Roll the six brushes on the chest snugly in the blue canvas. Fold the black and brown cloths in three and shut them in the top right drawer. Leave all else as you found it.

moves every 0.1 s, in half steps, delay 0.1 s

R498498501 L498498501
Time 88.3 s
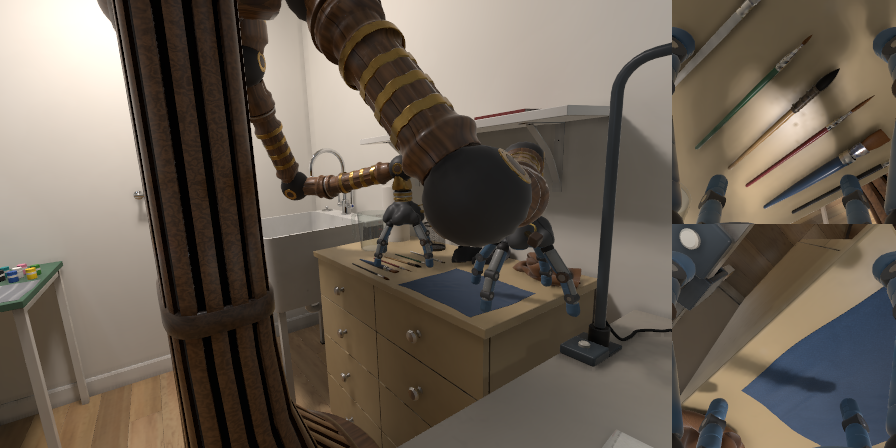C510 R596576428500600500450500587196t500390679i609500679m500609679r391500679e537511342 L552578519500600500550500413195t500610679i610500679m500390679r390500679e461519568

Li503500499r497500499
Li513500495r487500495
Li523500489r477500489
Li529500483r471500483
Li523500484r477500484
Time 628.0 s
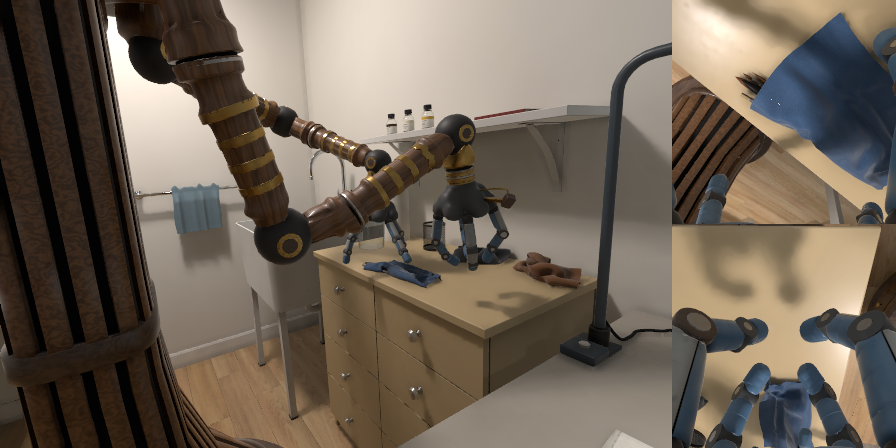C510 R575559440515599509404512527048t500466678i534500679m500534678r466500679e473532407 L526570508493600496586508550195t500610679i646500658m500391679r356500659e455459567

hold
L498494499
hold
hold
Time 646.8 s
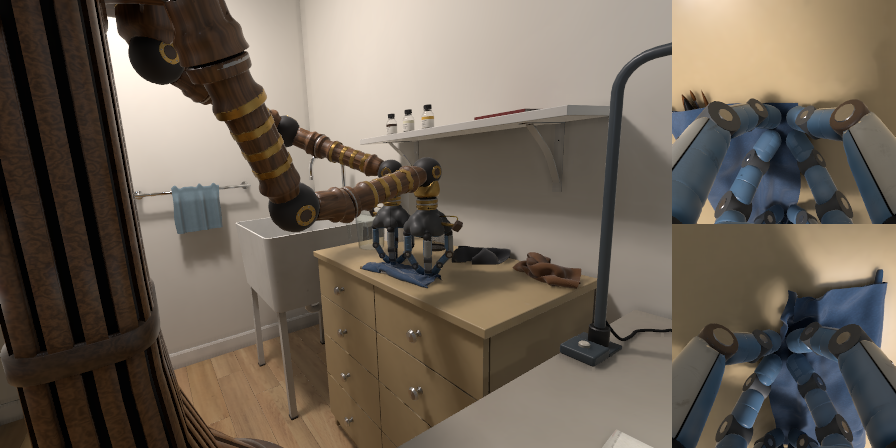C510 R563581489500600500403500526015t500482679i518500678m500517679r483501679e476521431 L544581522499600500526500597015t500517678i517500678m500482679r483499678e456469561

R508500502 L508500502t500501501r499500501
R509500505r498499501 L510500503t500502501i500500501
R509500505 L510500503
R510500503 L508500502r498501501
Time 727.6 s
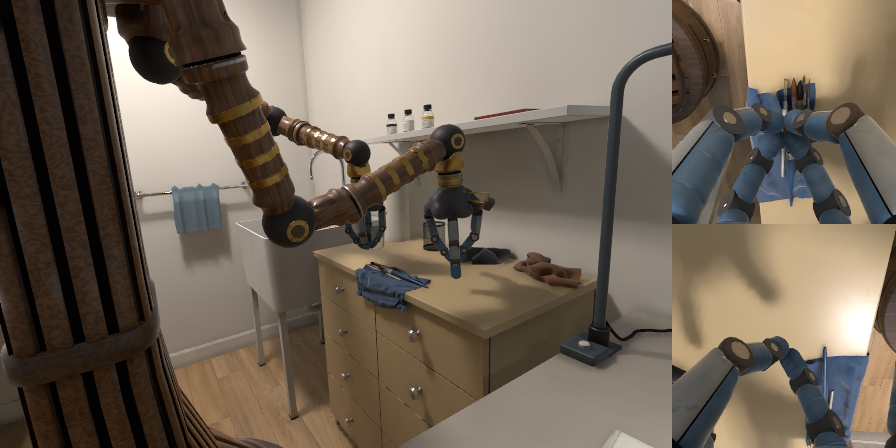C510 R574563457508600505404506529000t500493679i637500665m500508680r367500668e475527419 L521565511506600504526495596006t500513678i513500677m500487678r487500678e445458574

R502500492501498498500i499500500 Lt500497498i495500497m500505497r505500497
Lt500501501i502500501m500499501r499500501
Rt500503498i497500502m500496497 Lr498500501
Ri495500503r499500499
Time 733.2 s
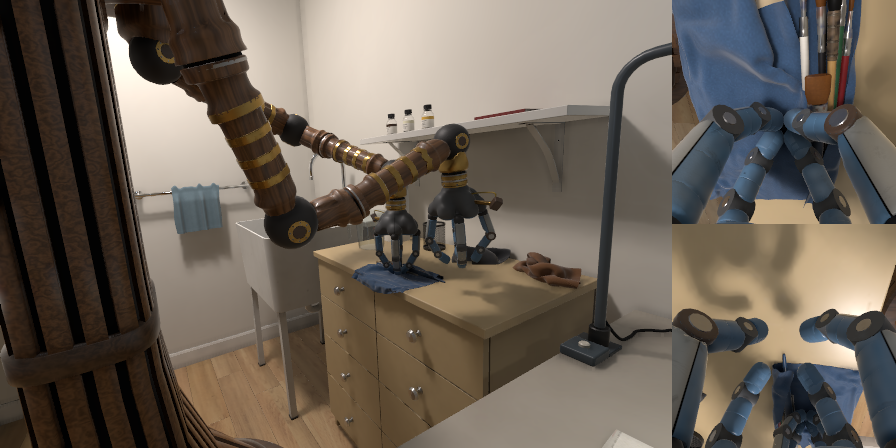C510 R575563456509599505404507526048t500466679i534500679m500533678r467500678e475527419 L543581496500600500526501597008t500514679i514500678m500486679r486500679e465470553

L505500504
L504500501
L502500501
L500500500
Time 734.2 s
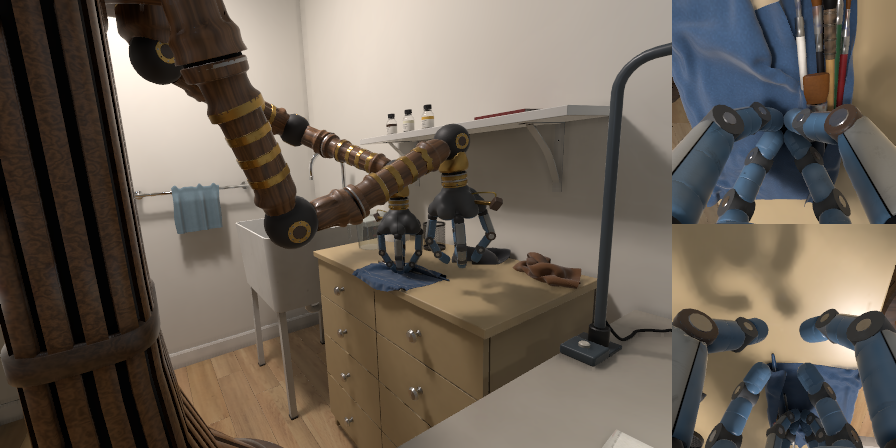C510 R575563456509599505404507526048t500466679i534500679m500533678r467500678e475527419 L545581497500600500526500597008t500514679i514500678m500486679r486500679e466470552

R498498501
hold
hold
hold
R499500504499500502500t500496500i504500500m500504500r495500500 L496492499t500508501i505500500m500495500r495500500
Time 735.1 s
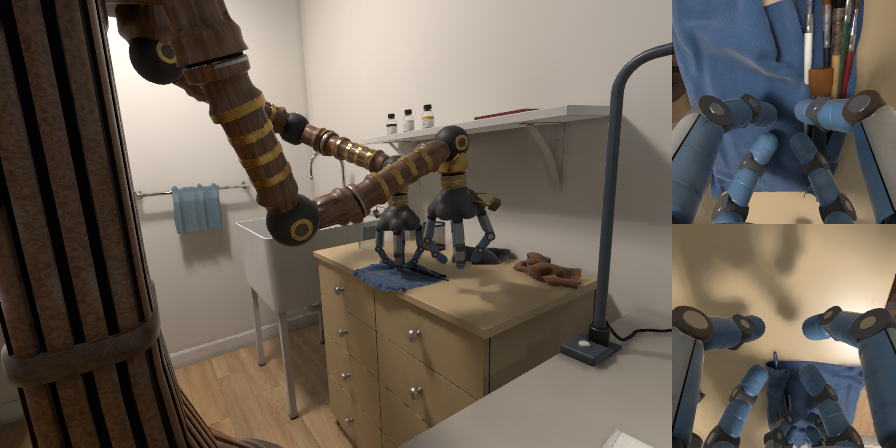C510 R574564459507600504404506526055t500462679i537500679m500537678r462500678e476526421 L544576497500600500526500597041t500532679i528500678m500472678r472500678e465467554

R495508526498500506500 L491464510e498478514
R494510527497500503500 L491470518m500497500r497500500
R494510527 L490472526
R492512527499500502500 L488476534
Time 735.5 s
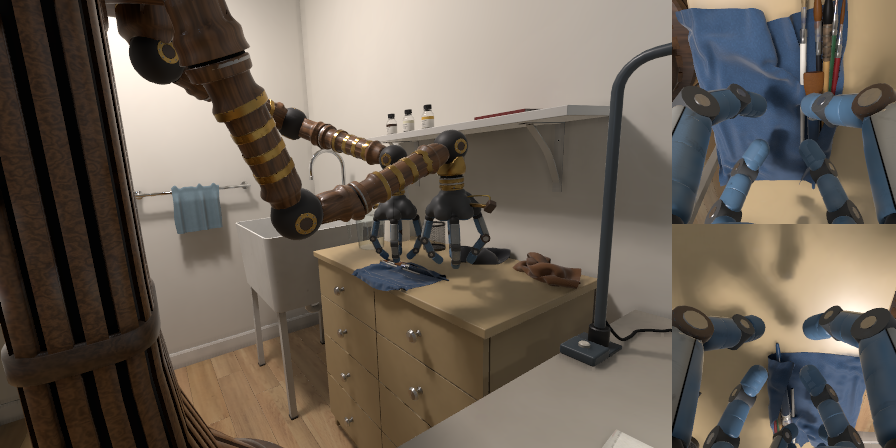C510 R573567466503600502404503527056t500462679i538500679m500537678r462500678e478524425 L542569502500600500526500597051t500536679i536500679m500465679r464500679e463463559

R490512526e502488521 L487478538
R493514525499500502500 L490482543
R493514525499500502500 L489486545
R493514525 L490494543
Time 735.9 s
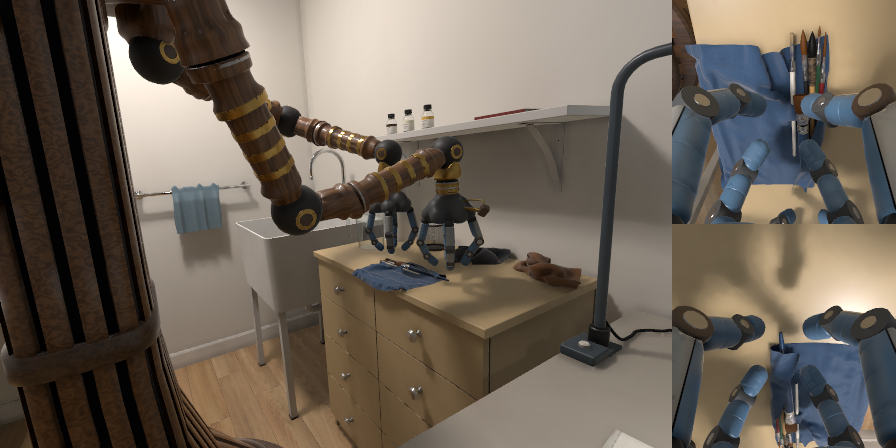C510 R572570472501600501404501526056t500462679i538500679m500537678r462500678e478522428 L540566512500600499526500597051t500536679i536500679m500465679r464500679e457460565

R491514522499500502500 L493498540e488492513
R492512521 L494498534
R493510517499500502500 L495498530
R494508513 L497498524
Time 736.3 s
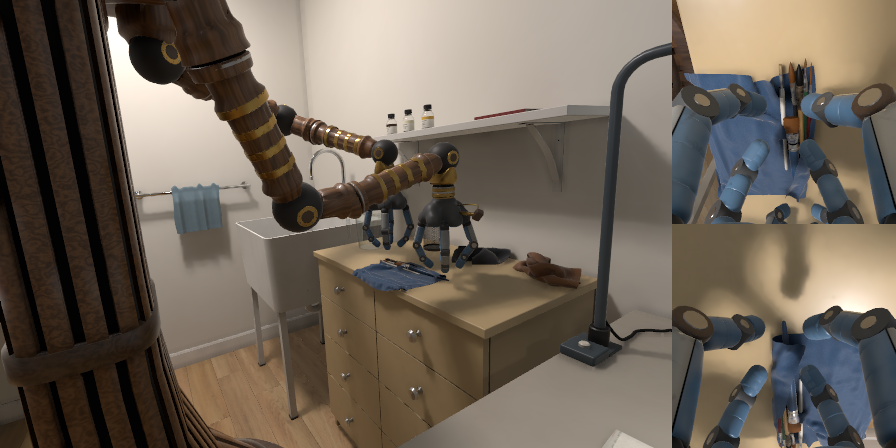C510 R570573477500600500404500526056t500462679i538500679m500537678r462500678e478521430 L539566520500600499526501597051t500536679i536500679m500465679r464500679e454459568

R496506507 L497498518
R497504503 L498498508
R498500499
hold
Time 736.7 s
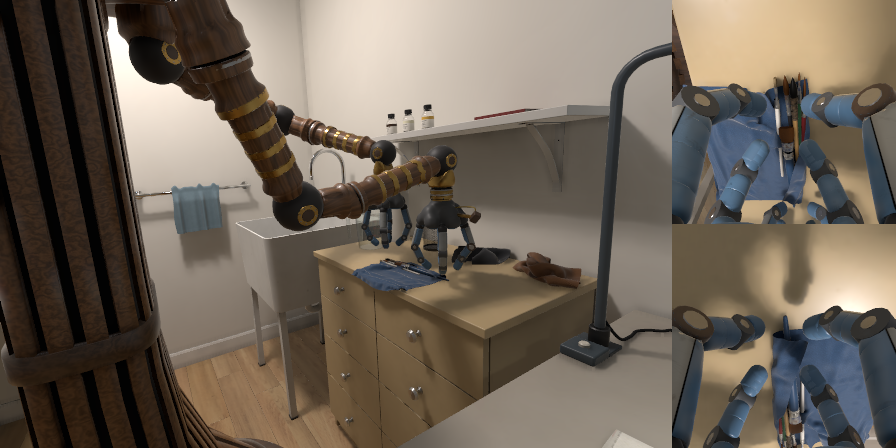C510 R570574478500600500404500526056t500462679i538500679m500537678r462500678e478521430 L538566522500600499526501597051t500536679i536500679m500465679r464500679e452459569

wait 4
R499498496
hold
hold
hold
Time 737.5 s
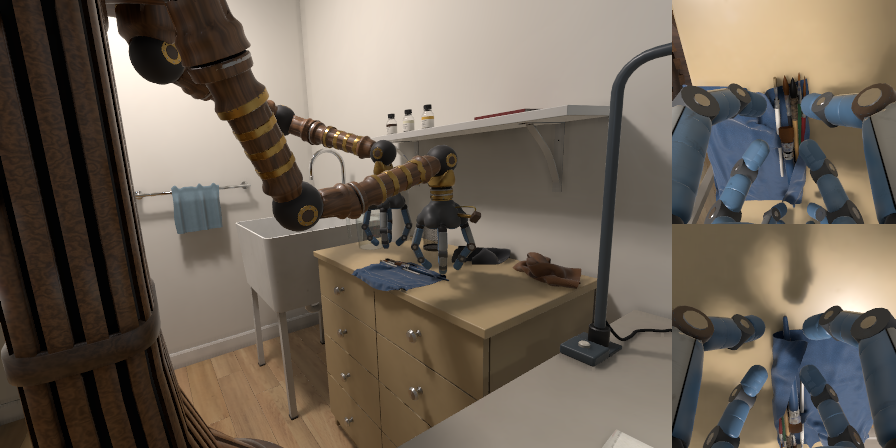C510 R570574477500600500404500526056t500462679i538500679m500537678r462500678e478521430 L538566522500600499526501597051t500536679i536500679m500465679r464500679e452459569

R501502498
R501506498
R501510496
R502514494
R504516495
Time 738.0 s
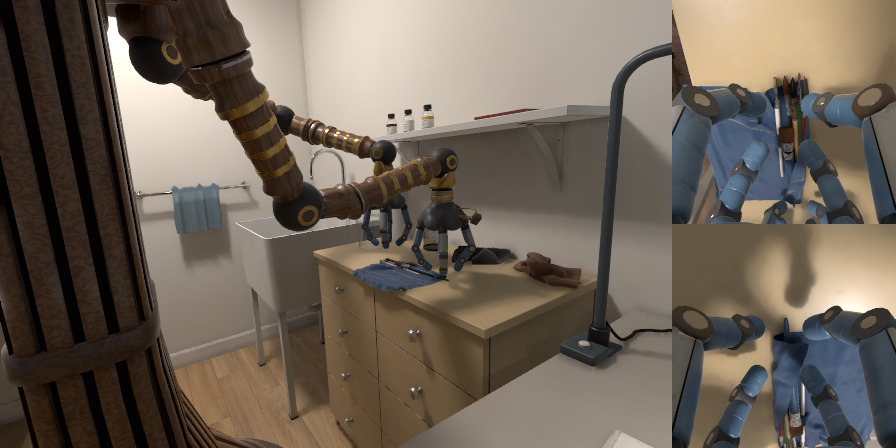C510 R570576477500600500404500526056t500462679i538500679m500537678r462500678e478521430 L538566522500600499526501597051t500536679i536500679m500465679r464500679e452459569

R503516497
R501514496
R501512496
R501510496
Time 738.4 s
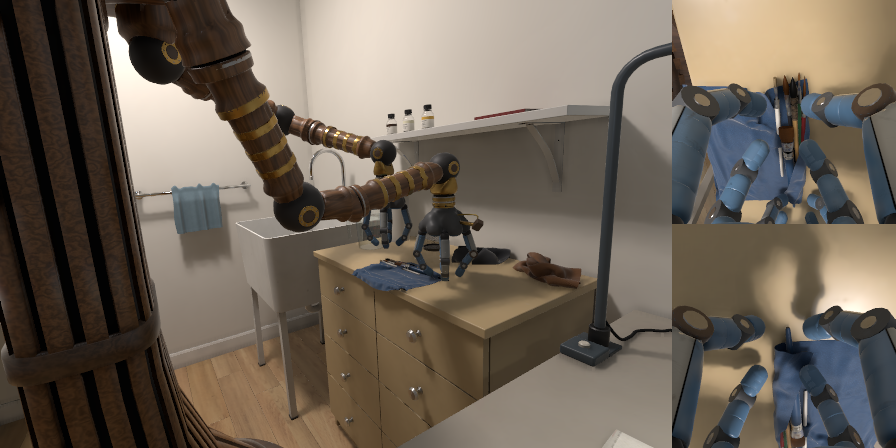C510 R571580477500600500404500526056t500462679i538500679m500537678r462500678e479521429 L538566522500600499526501597051t500536679i536500679m500465679r464500679e452459569

R501508496
hold
R499500498
hold
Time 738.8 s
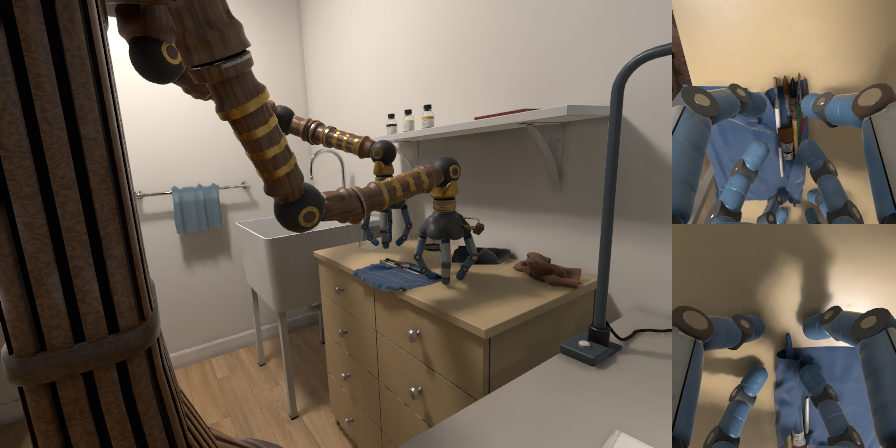C510 R572581477500600500404500526056t500462679i538500679m500537678r462500678e479521429 L538566522500600499526501597051t500536679i536500679m500465679r464500679e452459569

hold
Rt500503500i497500500m500498501r502500501
R496500499t500506500i495500500m500496500r504500500
R494500500i495500500r505500500
R494500500t500506500i495500500m500495500r506500500
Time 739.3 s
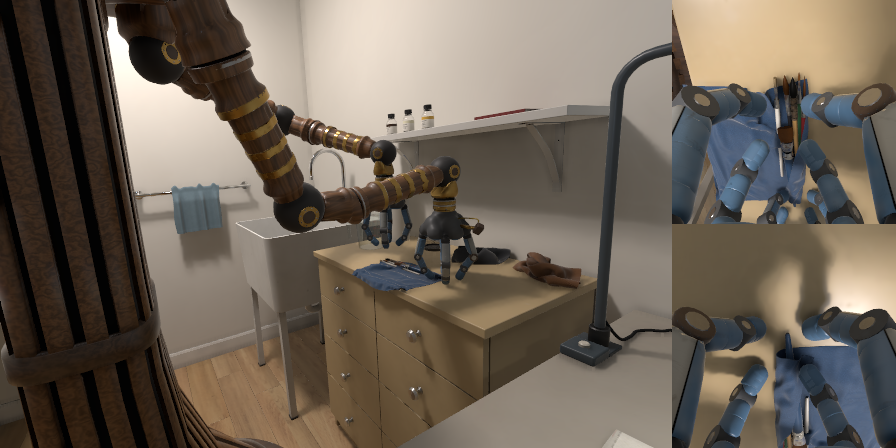C510 R571581477500600500404500526049t500466679i534500679m500535679r464500679e478522429 L538566522500600499526501597051t500536679i536500679m500465679r464500679e452459569

R494498498t500505500i495500500m500496500r505500500
R494498498t500505500i495500500m500496500r505500500
R494500500t500506500i495500500m500495500r505500500
R494500500t500505500i495500500r505500500
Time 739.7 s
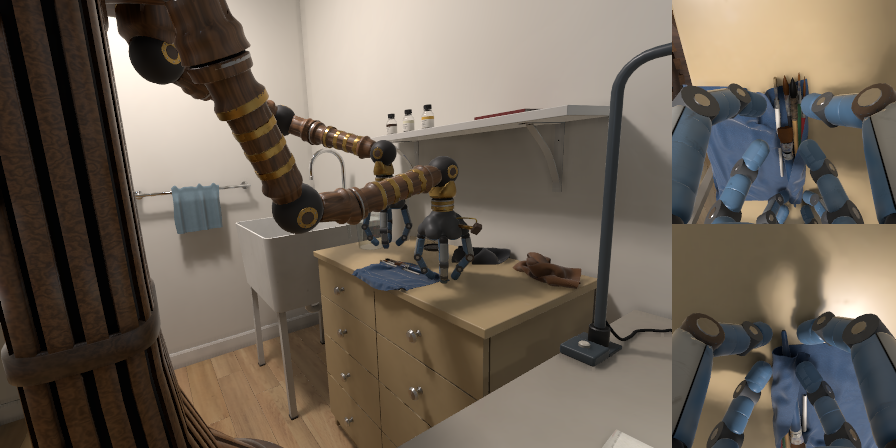C510 R570581477500600500404500526038t500473679i529500679m500530679r470500679e478522428 L538566522500600499526501597051t500536679i536500679m500465679r464500679e452459569

R494498498t500506500i495500500m500496501r505500500
R494498498t500506500i494500500m500496500r506500500
R496500501t500506500i494500500m500495500r506500500
R496500501t500506500i494500500m501495500r506500500
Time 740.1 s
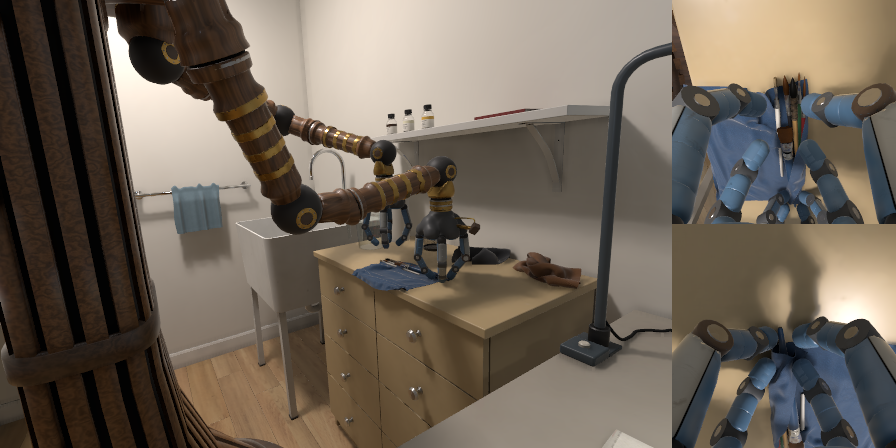C510 R569581477500600500404500526025t500480679i523500679m499525679r476500679e477522428 L538566522500600499526501597051t500536679i536500679m500465679r464500679e452459569

R494498498t500506499i494500499m500495500r506500499
R494500498t500506500i494500500m500495500r506500500
R496500499t500506500i494500500m500495500r506500500
R496500499t500499500i495500500m500495500r506500500
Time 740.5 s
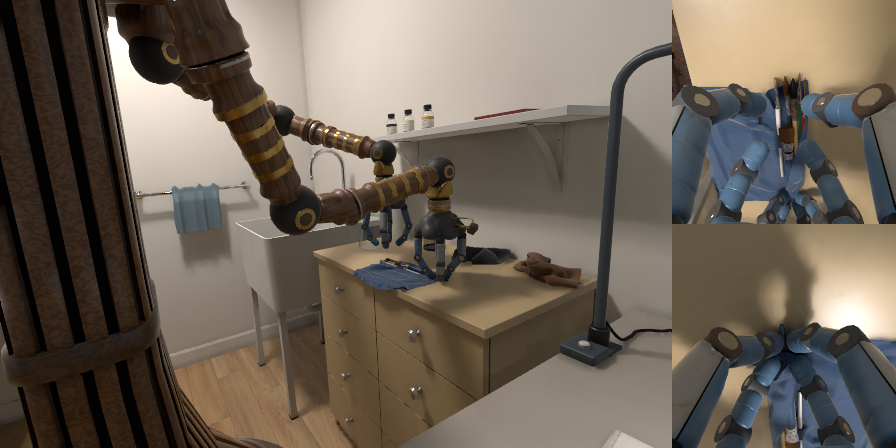C510 R568581478500600500404500526013t500487679i516500679m500520679r482500680e477522428 L538566522500600499526501597051t500536679i536500679m500465679r464500679e452459569

R494500498i494500499m500494499r507500499
R494500498i499500499m499494499r508501499
R494500498m499493499r508502498
R494502498m499493499r503502498
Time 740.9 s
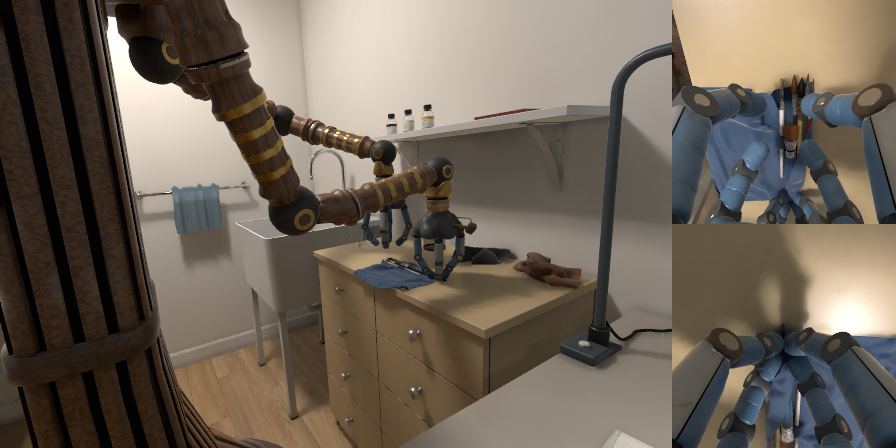C510 R567581478500600501404500526011t500485679i513500679m502516680r486497681e476523428 L538566522500600499526501597051t500536679i536500679m500465679r464500679e452459569

Rt500502499i498500499m498496498r506503497
Rt500505498i493501497m498493496r510503495
Rt500506497i491501495m498491494r513503494
Ri491501496
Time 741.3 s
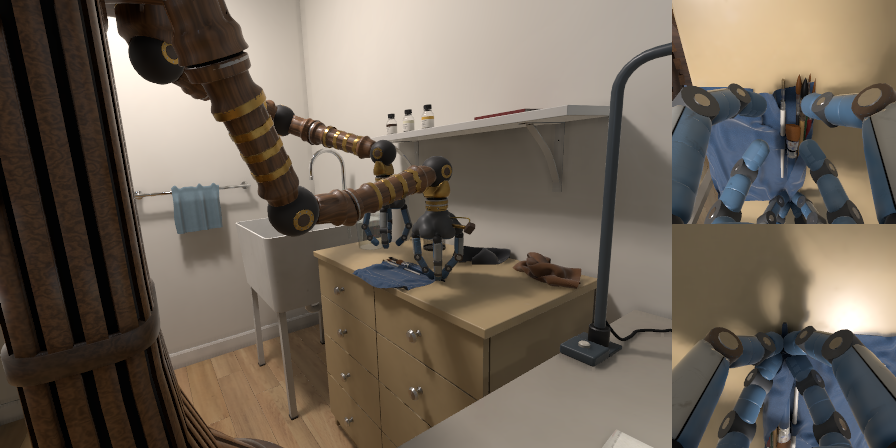C510 R567581478500600500404500526008t500487678i512499679m502514680r488497680e476523428 L538566522500600499526501597051t500536679i536500679m500465679r464500679e452459569

Rt500504498m498490495r512503494
Rt500505497i490501495m498489494r513503493
Rt500506497i489501494m498488494r515503492
R501500498i488501493m498487492r516503491
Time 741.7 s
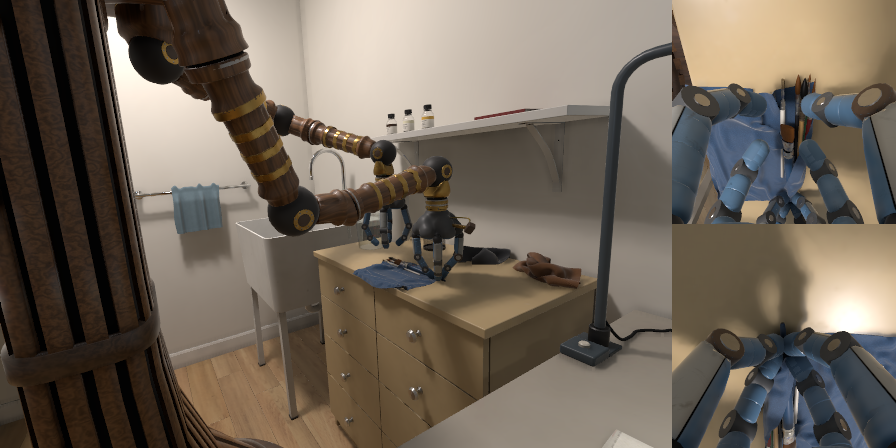C510 R567581478500600501404500526006t500488678i512499679m502514679r488497680e476523428 L538566522500600499526501597051t500536679i536500679m500465679r464500679e452459569

R501496498
R501494498
R501490498t500505497i490501494m498489494r514503492e504492516
R502486501t500502499i494501497m499493497r510503495
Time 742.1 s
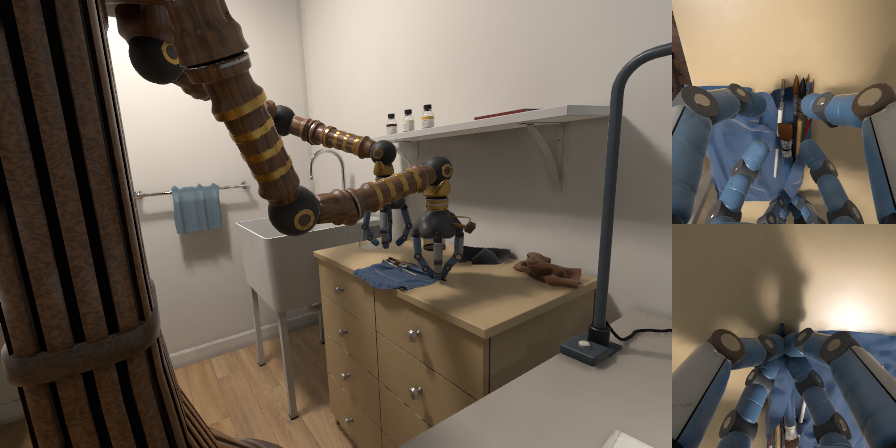C510 R567580478500600500404500526005t500489678i511499678m501513679r489498680e476522429 L538566522500600499526501597051t500536679i536500679m500465679r464500679e452459569

R501484502i495501498m499494497r508502496
R501486498
R501486498t500502499
R501486498r509501495
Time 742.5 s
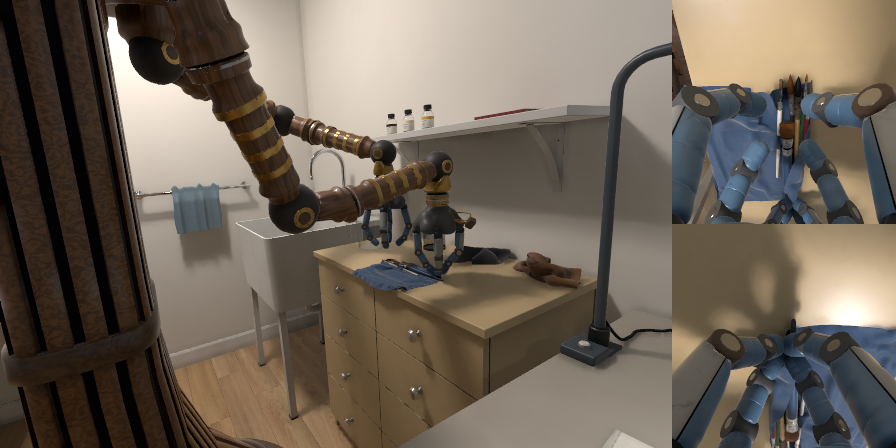C510 R568577479500600500404500526006t500488678i511499679m501514679r489499680e476522430 L538566522500600499526501597051t500536679i536500679m500465679r464500679e452459569

R502486499i494501497
R501490498t500503498i493501496m499491496r511501494
R501492498t500501501i498501500m499499500r505501499
Rt500504501i495501500r509501500
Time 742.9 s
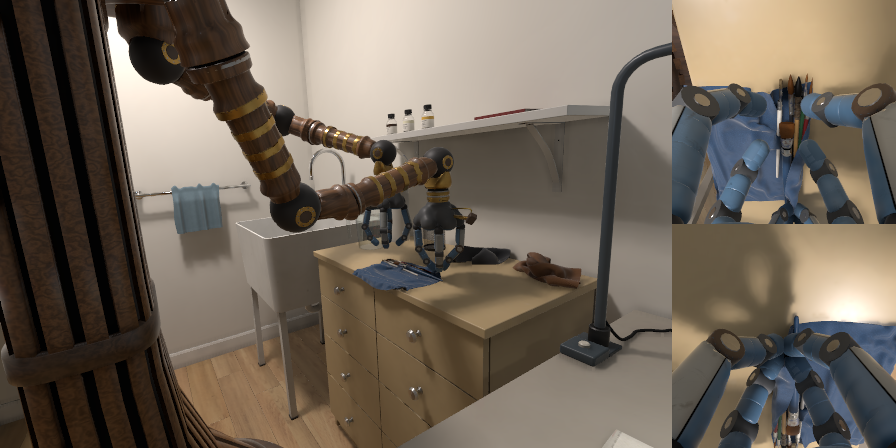C510 R568575479500600500404500526007t500488678i511500679m501514680r488499681e477521430 L538566522500600499526501597051t500536679i536500679m500465679r464500679e452459569

hold
Rt500507499i492500501r510501497
Rt500509499i490499499
Rt500510499
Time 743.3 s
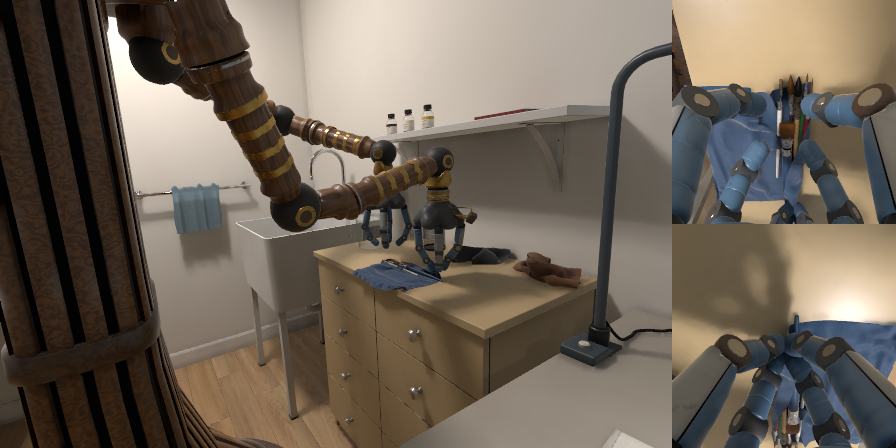C510 R568575479500600500404500526007t500489681i511501683m501515680r489500684e477521430 L538566522500600499526501597051t500536679i536500679m500465679r464500679e452459569

Rt500509497i489499495m500492497r512500495
Rt500510493i483498492m500487494r518499492
Rt500513491i478498489m500481491r524499488
hold
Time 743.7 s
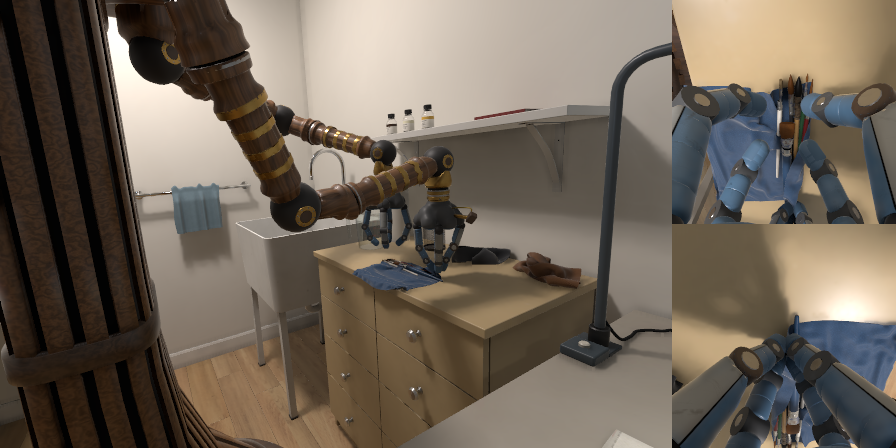C510 R568575479500600500404500526005t500491682i510502684m500515681r489501684e477521430 L538566522500600499526501597051t500536679i536500679m500465679r464500679e452459569

hold
hold
Rm500483490
hold
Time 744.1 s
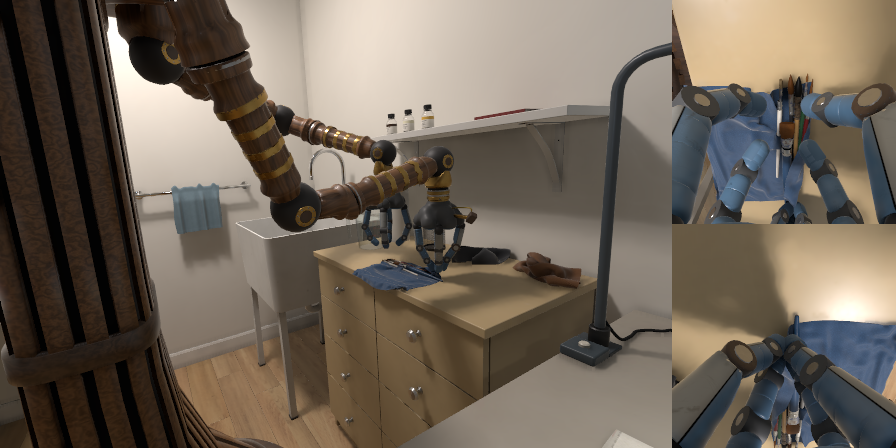C510 R568575479500600500404500526004t500491682i509502683m500515681r489500684e477521430 L538566522500600499526501597051t500536679i536500679m500465679r464500679e452459569

hold
hold
hold
hold
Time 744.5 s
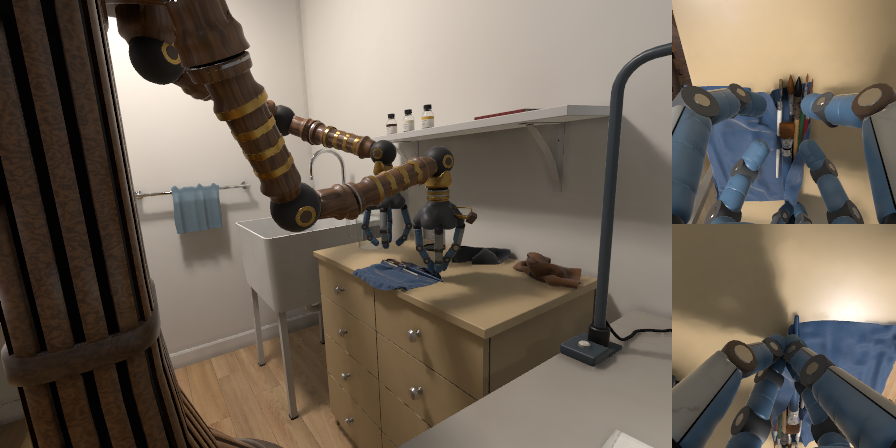C510 R568575479500600500404500526004t500491682i509502683m500515681r490500684e477521430 L538566522500600499526501597051t500536679i536500679m500465679r464500679e452459569

hold
hold
hold
hold
hold
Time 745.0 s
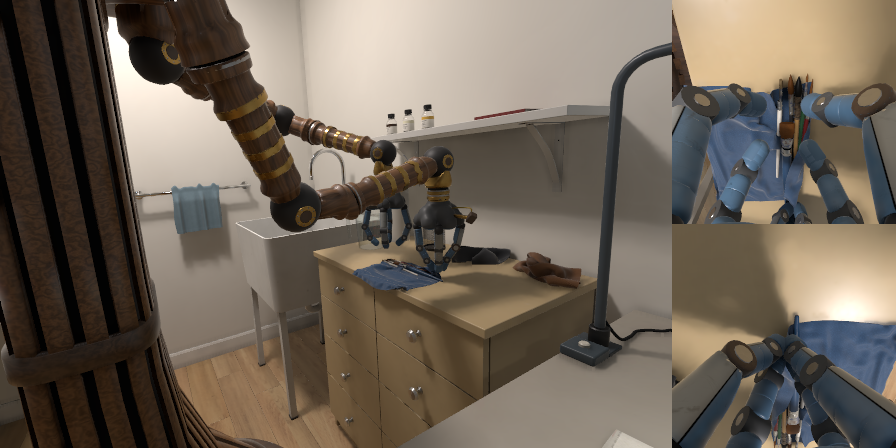C510 R568575479500600500404500526005t500491682i509502683m500515681r490500684e477521430 L538566522500600499526501597051t500536679i536500679m500465679r464500679e452459569

hold
hold
hold
hold
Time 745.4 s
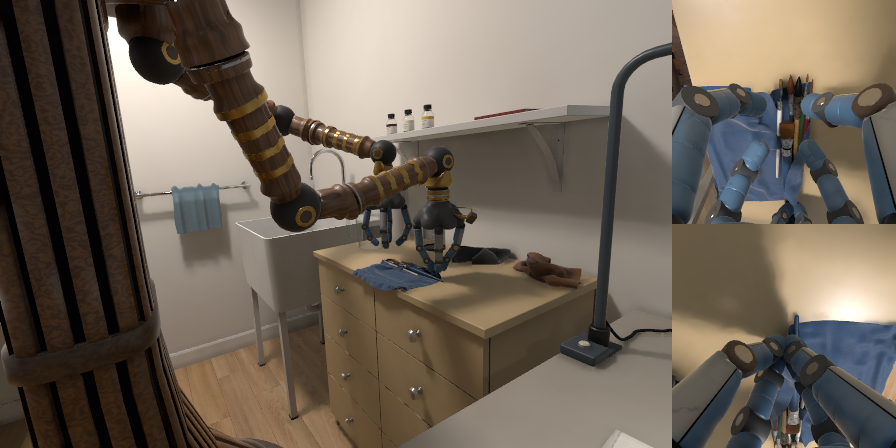C510 R568575479500600500404500526005t500491682i509502683m500515681r490500684e477521430 L538566522500600499526501597051t500536679i536500679m500465679r464500679e452459569

hold
hold
hold
hold
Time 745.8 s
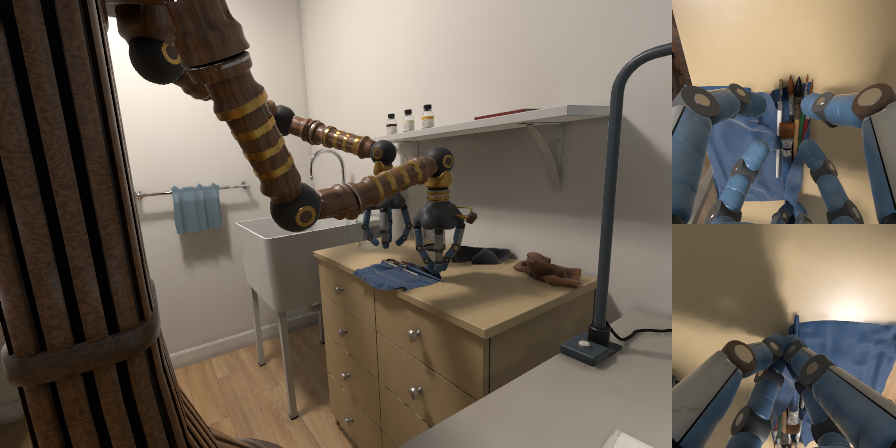C510 R568575479500600500404500526005t500491682i509502683m500515681r490500684e477521430 L538566522500600499526501597051t500536679i536500679m500465679r464500679e452459569

hold
hold
hold
hold
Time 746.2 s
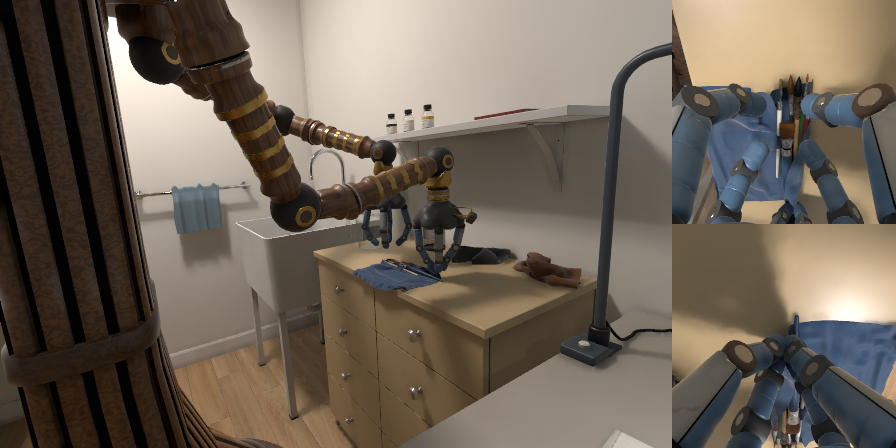C510 R568575479500600500404500526005t500491682i509502683m500515681r490500684e477521430 L538566522500600499526501597051t500536679i536500679m500465679r464500679e452459569

hold
hold
hold
hold
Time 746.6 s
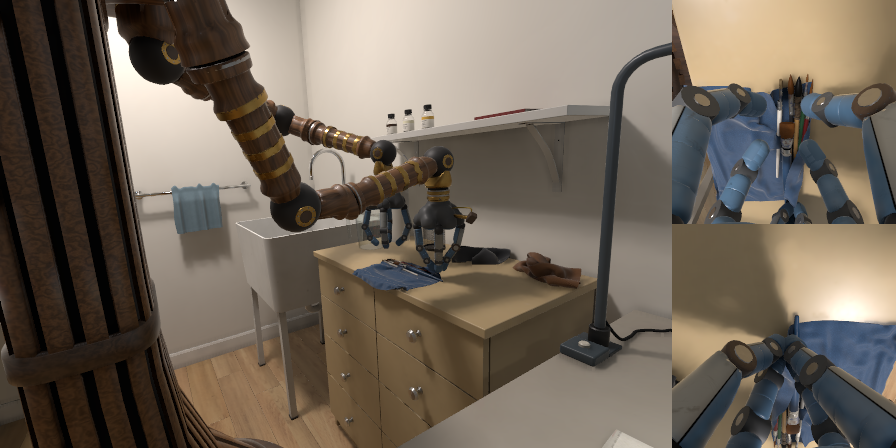C510 R568575479500600500404500526005t500491682i509502683m500515681r490500684e477521430 L538566522500600499526501597051t500536679i536500679m500465679r464500679e452459569

hold
hold
hold
hold
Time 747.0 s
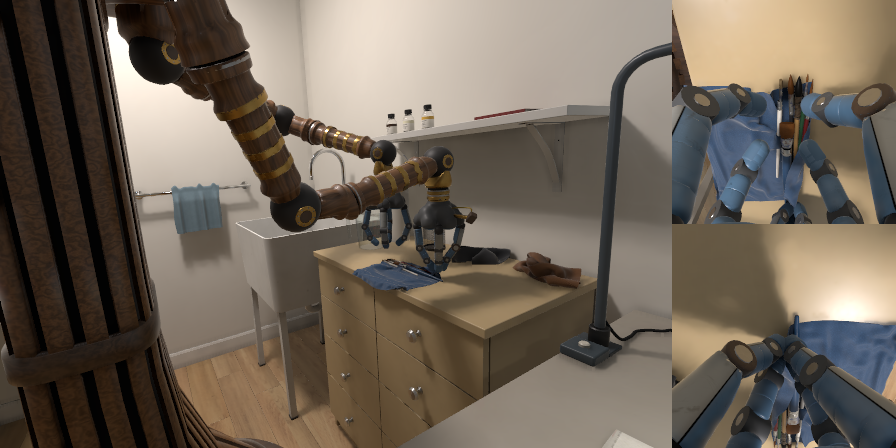C510 R568575479500600500404500526005t500491682i509502683m500515681r490500684e477521430 L538566522500600499526501597051t500536679i536500679m500465679r464500679e452459569

hold
hold
hold
hold
hold
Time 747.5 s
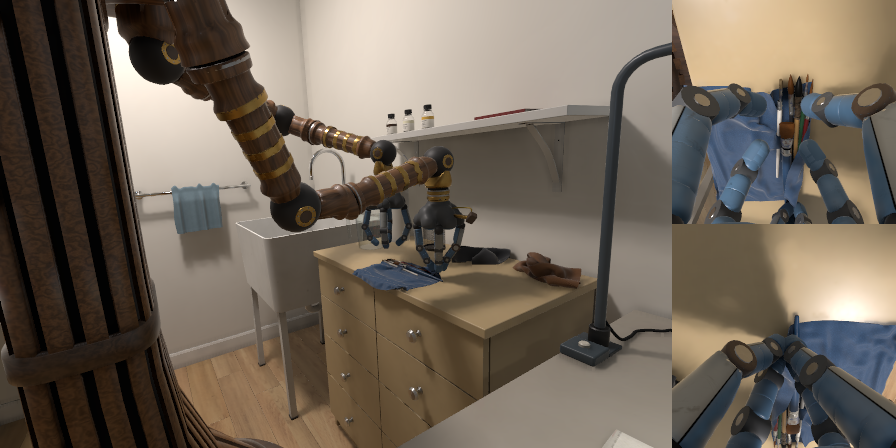C510 R568575479500600500404500526005t500491682i509502683m500515681r490500684e477521430 L538566522500600499526501597051t500536679i536500679m500465679r464500679e452459569

hold
hold
hold
hold
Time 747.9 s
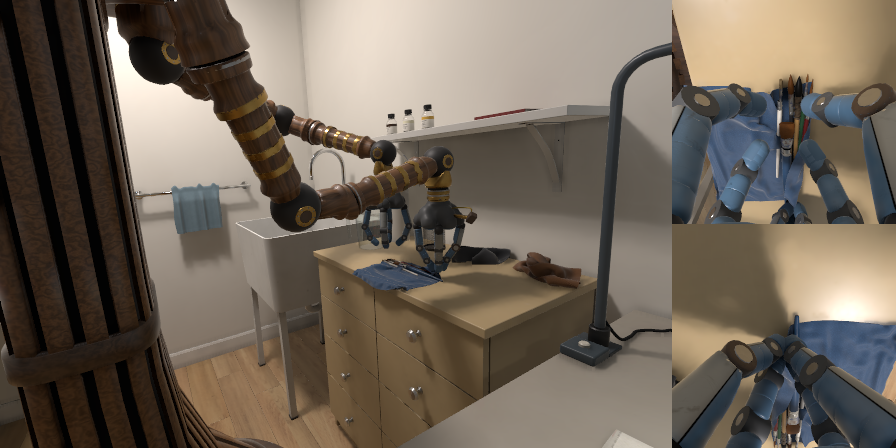C510 R568575479500600500404500526005t500491682i509502683m500515681r490500684e477521430 L538566522500600499526501597051t500536679i536500679m500465679r464500679e452459569

hold
hold
hold
hold
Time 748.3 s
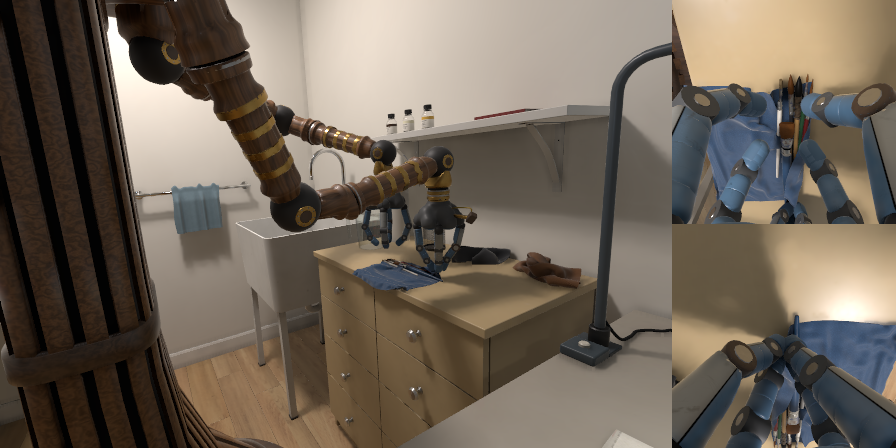C510 R568575479500600500404500526005t500491682i509502683m500515681r490500684e477521430 L538566522500600499526501597051t500536679i536500679m500465679r464500679e452459569

hold
hold
hold
hold
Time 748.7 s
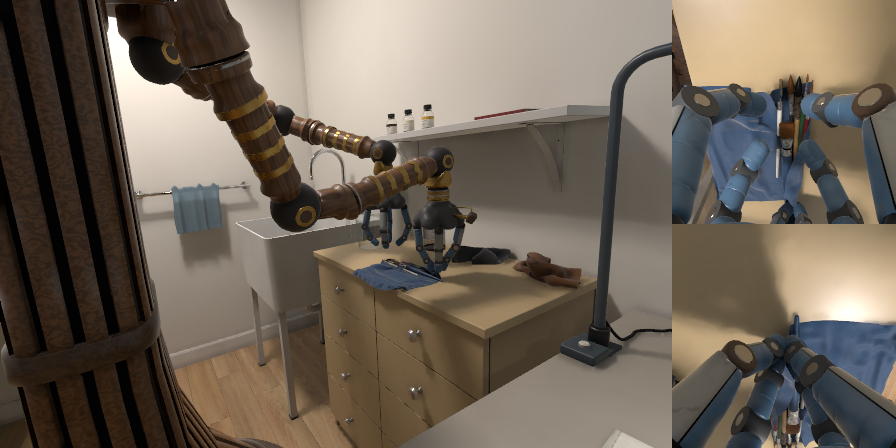C510 R568575479500600500404500526005t500491682i509502683m500515681r490500684e477521430 L538566522500600499526501597051t500536679i536500679m500465679r464500679e452459569

hold
hold
hold
hold
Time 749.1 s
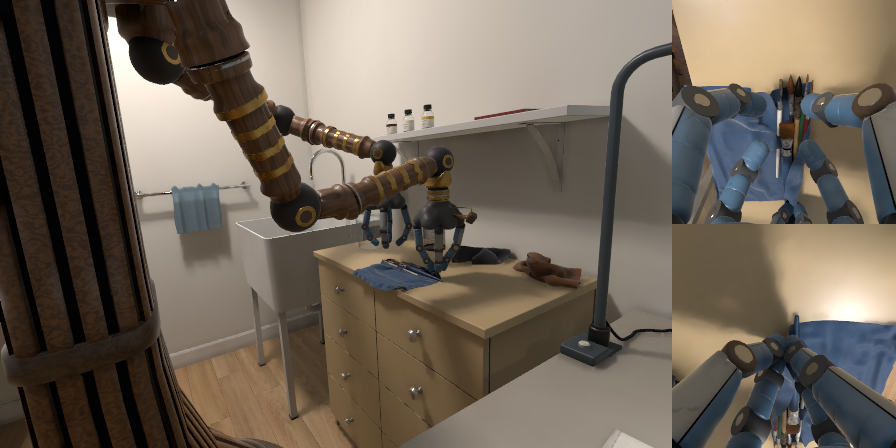C510 R568575479500600500404500526005t500491682i509502683m500515681r489500684e477521430 L538566522500600499526501597051t500536679i536500679m500465679r464500679e452459569

hold
hold
hold
hold
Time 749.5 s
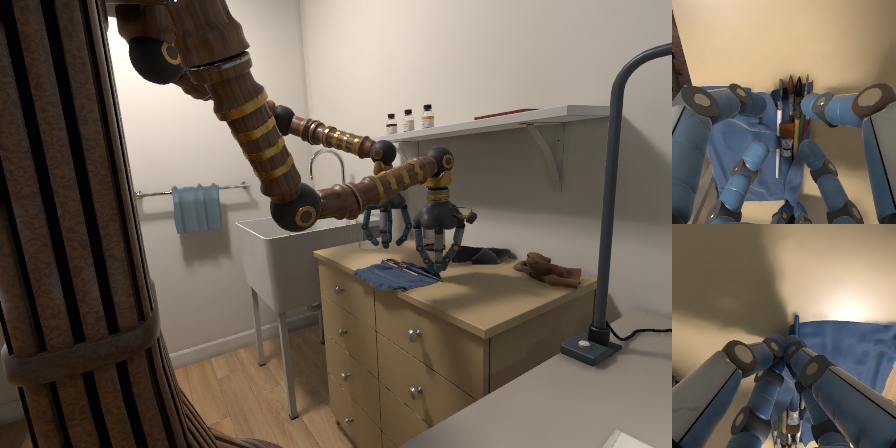C510 R568575479500600500404500526005t500491681i509502683m500515681r490500684e477521430 L538566522500600499526501597051t500536679i536500679m500465679r464500679e452459569

hold
hold
hold
hold
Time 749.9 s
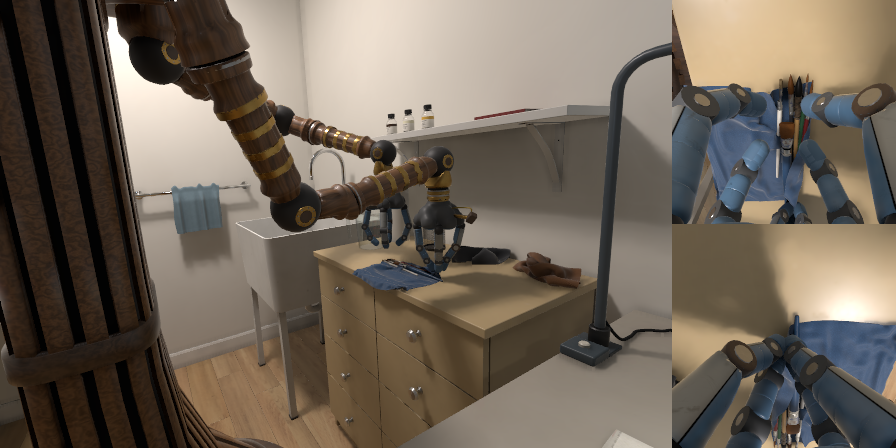C510 R568575479500600500404500526005t500491681i509502683m500515681r490500684e477521430 L538566522500600499526501597051t500536679i536500679m500465679r464500679e452459569

hold
hold
hold
hold
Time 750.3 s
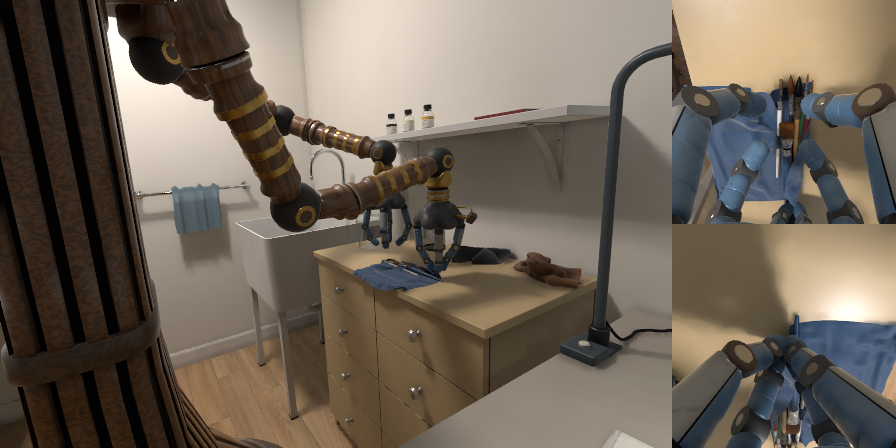C510 R568575479500600500404500526005t500491681i509502683m500515681r489500684e477521430 L538566522500600499526501597051t500536679i536500679m500465679r464500679e452459569

hold
hold
hold
hold
